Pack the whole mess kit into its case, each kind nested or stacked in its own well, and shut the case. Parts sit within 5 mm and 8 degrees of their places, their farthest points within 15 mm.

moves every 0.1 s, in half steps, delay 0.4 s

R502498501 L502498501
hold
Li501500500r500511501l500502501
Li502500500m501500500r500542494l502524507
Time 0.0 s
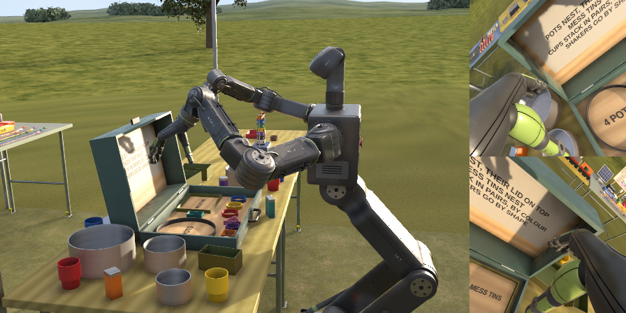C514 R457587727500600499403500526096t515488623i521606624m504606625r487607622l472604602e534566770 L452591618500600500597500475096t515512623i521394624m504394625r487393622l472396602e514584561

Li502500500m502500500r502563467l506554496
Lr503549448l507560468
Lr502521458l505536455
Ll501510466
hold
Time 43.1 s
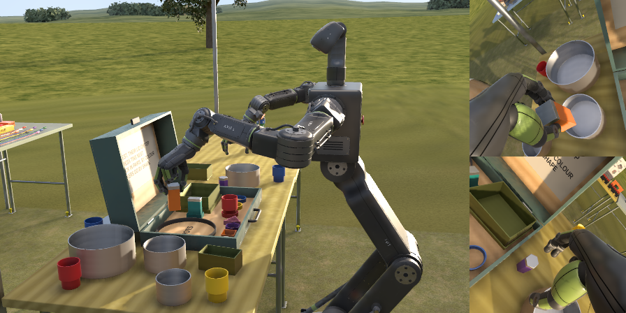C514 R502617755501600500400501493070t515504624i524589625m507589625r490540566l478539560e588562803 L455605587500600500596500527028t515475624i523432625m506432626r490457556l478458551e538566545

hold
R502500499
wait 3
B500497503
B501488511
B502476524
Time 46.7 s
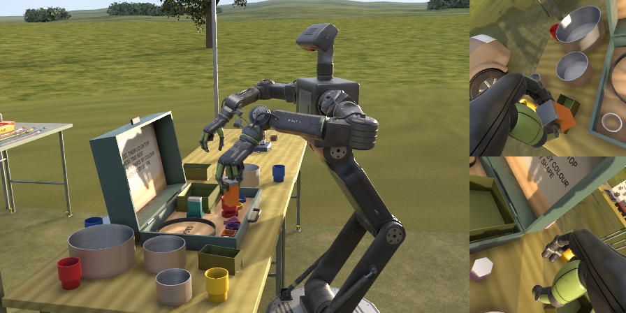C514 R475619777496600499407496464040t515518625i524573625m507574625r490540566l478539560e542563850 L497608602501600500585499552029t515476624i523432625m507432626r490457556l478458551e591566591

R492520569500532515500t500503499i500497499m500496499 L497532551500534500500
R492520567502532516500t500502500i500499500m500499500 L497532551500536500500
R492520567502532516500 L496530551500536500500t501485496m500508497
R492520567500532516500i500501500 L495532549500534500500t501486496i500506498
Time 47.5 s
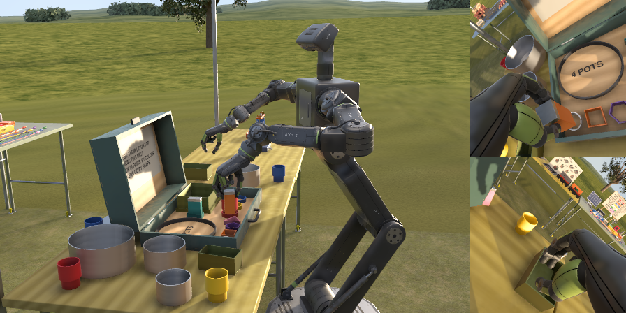C514 R470628806474596505404473510022t515528625i524565625m507565625r490540566l478539560e556564855 L495623623501600499600499503029t515476624i523432626m507432625r490457556l478458551e588573592

R499554511 L501554510i499507498
R501536502 L501534502
R503516497 L502516499
L504504499
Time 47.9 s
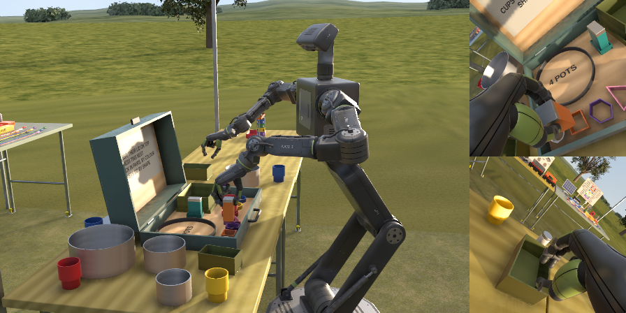C514 R468639816467594510409466525022t515528625i524566625m507565625r490540566l478539560e554567854 L494635631501600498599499483029t516476624i524432625m506432625r490457556l478458551e585579593

hold
R502498501
R501500502 L500498500
R501514502 L500504500500502500500
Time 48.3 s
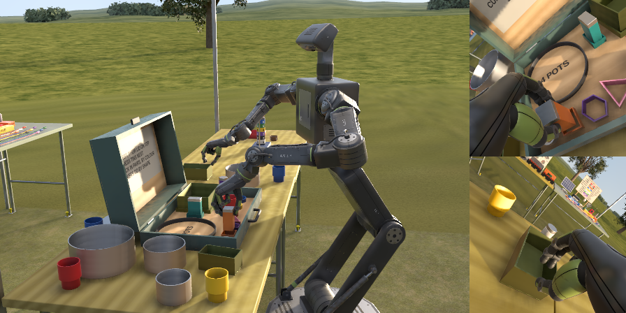C514 R468644817467594510410466525022t515528625i524566625m507565625r490540566l478539560e552569853 L494640631501600498598499483029t516476624i523432625m506432625r490457556l478458551e585581593

R502526499500502500500t500506500i500496501m500495500e481506493 L500512500500504500500
R502534499 L500520500
R500530500t500506500i500495500m500495500 L500524500500502500500
R502520499502500499500t500506500i500493500m500495500 L502524499
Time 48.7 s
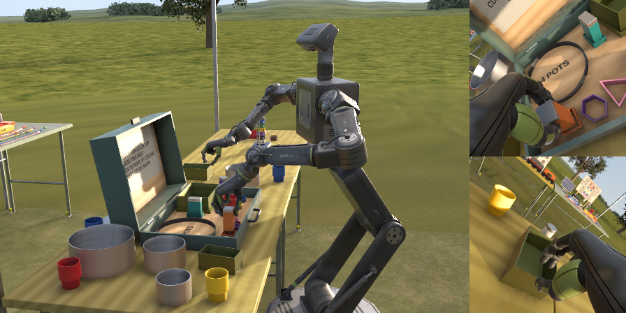C514 R468645817467594510410466525022t515528625i524566625m507565625r490540566l478539560e552569853 L494641631501600498598499482029t516476624i523432625m506432625r490457556l478458551e584581594

Rt500505500i500493500m500495500 L502518499t500488497i500505499m500506498
Rt500506500i500493500m500494500 L504508499t500496500i500502500m500502500
Rt500500499i500493499m500494499 Lt500501500i500499500m500499500
Rt500503499i499497499m500499499 Lt500503500i500497500m500497500
